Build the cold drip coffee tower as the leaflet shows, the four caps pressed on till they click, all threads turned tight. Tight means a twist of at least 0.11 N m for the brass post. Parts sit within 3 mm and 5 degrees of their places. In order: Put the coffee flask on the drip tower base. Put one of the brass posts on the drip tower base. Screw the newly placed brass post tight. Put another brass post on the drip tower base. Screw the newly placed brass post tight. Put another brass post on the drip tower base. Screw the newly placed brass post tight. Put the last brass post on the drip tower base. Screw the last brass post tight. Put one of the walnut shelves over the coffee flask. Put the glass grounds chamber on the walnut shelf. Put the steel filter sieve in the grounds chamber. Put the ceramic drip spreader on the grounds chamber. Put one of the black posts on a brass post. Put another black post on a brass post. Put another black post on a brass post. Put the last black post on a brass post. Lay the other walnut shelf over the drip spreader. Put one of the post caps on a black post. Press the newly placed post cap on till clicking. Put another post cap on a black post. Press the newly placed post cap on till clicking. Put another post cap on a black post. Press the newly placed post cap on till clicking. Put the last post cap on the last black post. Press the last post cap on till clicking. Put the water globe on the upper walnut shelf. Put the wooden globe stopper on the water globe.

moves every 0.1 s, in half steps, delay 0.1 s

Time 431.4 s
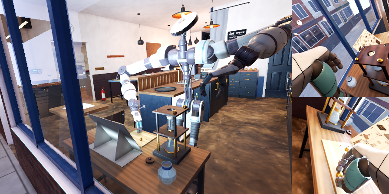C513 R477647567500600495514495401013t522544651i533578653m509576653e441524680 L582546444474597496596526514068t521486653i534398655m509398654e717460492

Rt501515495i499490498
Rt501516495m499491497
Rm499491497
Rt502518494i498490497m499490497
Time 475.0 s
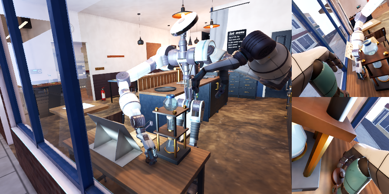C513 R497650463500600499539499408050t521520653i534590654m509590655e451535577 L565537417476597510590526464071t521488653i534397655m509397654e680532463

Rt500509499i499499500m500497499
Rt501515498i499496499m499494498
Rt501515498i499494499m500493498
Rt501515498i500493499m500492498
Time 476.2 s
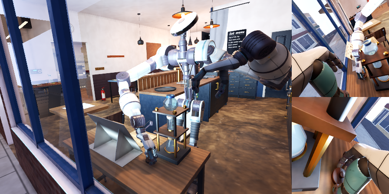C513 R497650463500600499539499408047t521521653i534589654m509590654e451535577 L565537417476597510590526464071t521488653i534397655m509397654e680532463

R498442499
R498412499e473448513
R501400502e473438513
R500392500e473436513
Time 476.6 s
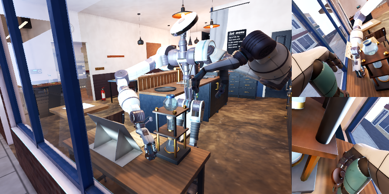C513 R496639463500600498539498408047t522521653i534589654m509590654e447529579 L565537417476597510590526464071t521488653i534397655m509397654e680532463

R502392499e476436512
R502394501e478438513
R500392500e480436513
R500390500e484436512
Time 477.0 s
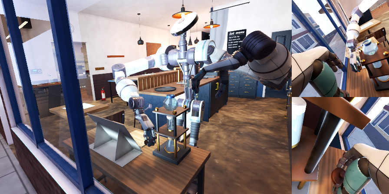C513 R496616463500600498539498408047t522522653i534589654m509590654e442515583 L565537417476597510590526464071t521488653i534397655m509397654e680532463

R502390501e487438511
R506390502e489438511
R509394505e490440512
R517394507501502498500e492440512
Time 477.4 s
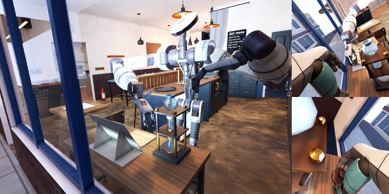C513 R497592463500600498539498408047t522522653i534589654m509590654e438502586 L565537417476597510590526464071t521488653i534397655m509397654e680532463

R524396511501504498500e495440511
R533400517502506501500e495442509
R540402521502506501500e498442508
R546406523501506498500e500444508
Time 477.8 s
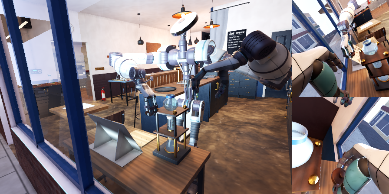C513 R502569466500600498536498407047t522522653i534589654m509590654e437489588 L565537417476597510590526464071t521488653i534397655m509397654e680532463

R549406524501508498500e504442507
R556412530502510501500e508444502
R563422534502510501500e509446496
R575438537500510500500e511454491
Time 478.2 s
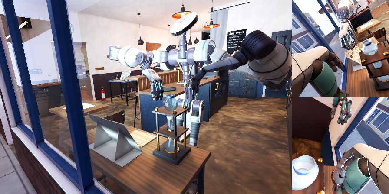C513 R512549472500600498530498405047t522522653i534589654m509590654e438476590 L565537417476597510590526464071t521488653i534397655m509397654e680532464

R580454541500512500500e515462483
R576472540500512500500e516470480
R563492534502510499500e515482475
R540510521502506499500
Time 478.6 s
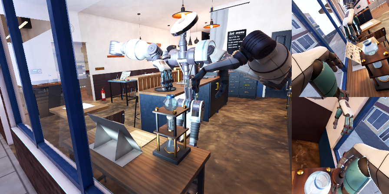C513 R529538480500600497522497402047t522522653i534589654m509590654e440468587 L565537417476597510590526464071t521488653i534397655m509397654e680532463

R518520509
R505528504
R500528500500500500500
R500516500
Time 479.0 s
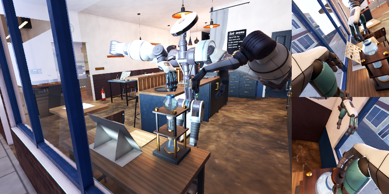C513 R535543483501600498519498402047t522522653i534589654m509590654e441470583 L565537417476597510590526464071t521488653i534397655m509397654e680532463

hold
hold
hold
R500508500
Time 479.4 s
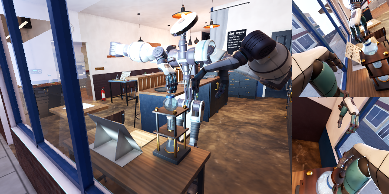C513 R535544483500600498519498402047t522522653i534589654m509590654e441471583 L565537417476597510590526464071t521488653i534397655m509397654e680532463

R502514501
R501514502
R499512502
R500510500
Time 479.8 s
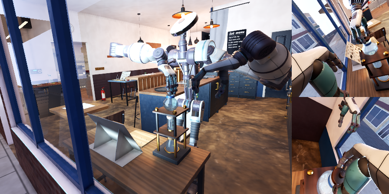C513 R535546483501600498519498402047t522522653i534589654m509590654e441472583 L565537417476597510590526464071t521488653i534397655m509397654e680532463

R502510501
R500510500
R500508500
R500504500
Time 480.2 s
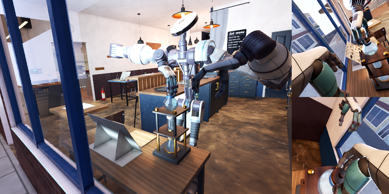C513 R535549483500600498519498402047t522522653i534589654m509590654e441474583 L565537417476597510590526464071t521488653i534397655m509397654e680532463

hold
Rt502515498i499493499
hold
hold
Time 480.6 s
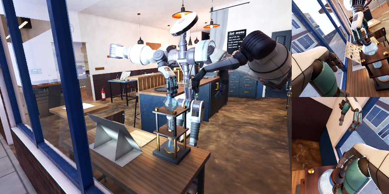C513 R535549483501600498519498402047t522522653i534589654m509590654e441474583 L565537417476597510590526464071t521488653i534397655m509397654e680532463

R500502500
R500504500t501511499i499495499m500495499
Rt500504500i500498500m500498500
Rt500499500i500501500m500501500
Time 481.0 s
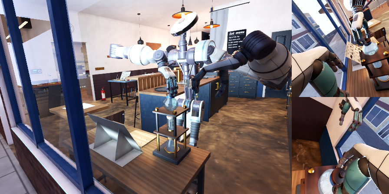C513 R535550483501600498519498402048t522521653i534590654m509590655e441475582 L565537417476597510590526464071t521488653i534397655m509397654e680532463

hold
Rt500499500i500501500m500501500
Ri500501500m500501500
Rt500497500i500503500m500503500
Rt500494500i500508500m500509500
Rt500491500i500511500m500511500
Rt500492500i500511500m500510500
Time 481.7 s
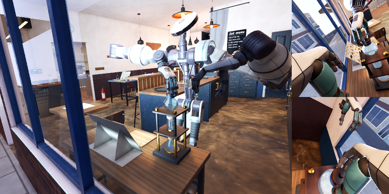C513 R535550483501600498519498402061t522515653i534597655m509597655e441475582 L565537417476597510590526464071t521488653i534397655m509397654e680532463

Rt499496500
Rt499499500
hold
Rt500501500
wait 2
R500496500
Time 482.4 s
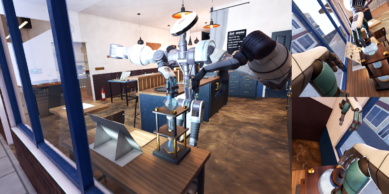C513 R535550483501600498519498402074t521511653i534605655m509605655e441475582 L565537417476597510590526464071t521488653i534397655m509397654e680532463

R500478500e503478503
R499456502e504464509
R495440511e500460521
R487438523t500502500i500498500m500498500e492462535
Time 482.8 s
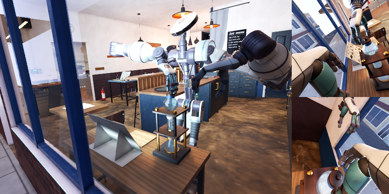C513 R535543484500600498519498402074t521511653i534605655m509605655e441471583 L565537417476597510590526464071t521488653i534397655m509397654e680532463

R476458547t500505500i500495500m500495500e483476555
R464480569t500508500i500492500m500491500e472492577
R457496579t500510500i500490500m500495500e467502588
R457504581t500504500i500495500m500495500e470508591
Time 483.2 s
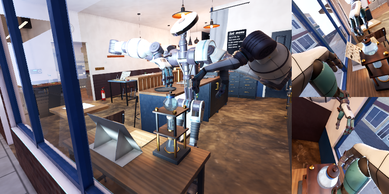C513 R529535495500600498519498402061t521517653i534599655m509598655e438465595 L565537417476596510590526464071t521488653i534397655m509397654e680532464

R460508576t500503500i500496500m500496500e475510591
R465504567t500498500i500499500m500499500e481506584
R473506553t500503499i499497499m500498499
R482504534t500501500i500499500m500499500
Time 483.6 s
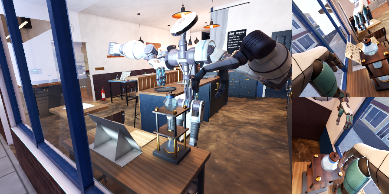C513 R520537512501600498519497402054t521520653i534594654m509595655e431468619 L565538417476597510590526464071t521488653i534397655m509397654e680533463

R491498516i500499500m500499500
Rt500505500i500497500m500497500
Rt500501500i499500500m500499500
Rt500501500i500501500
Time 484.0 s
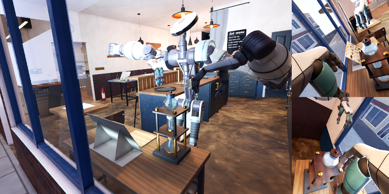C513 R519537515501600498519498402047t522524653i533591654m509592654e431468621 L565537417476597510590526464071t521488653i534397655m509397654e680532463

Rm500501500
hold
hold
hold
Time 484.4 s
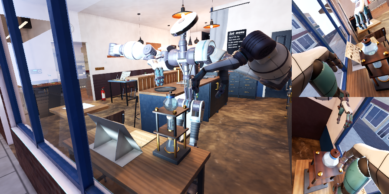C513 R519537515501600498519498402049t521523653i534593654m509593654e431468621 L565537417476597510590526464071t521488653i534397655m509397654e680532463

hold
hold
hold
hold
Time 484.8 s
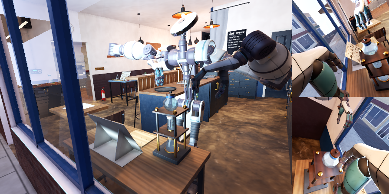C513 R519537514501600498519498402049t521523653i534593654m509593654e431468621 L565537417476597510590526464071t521488653i534397655m509397654e680532463

hold
hold
hold
hold
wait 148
done
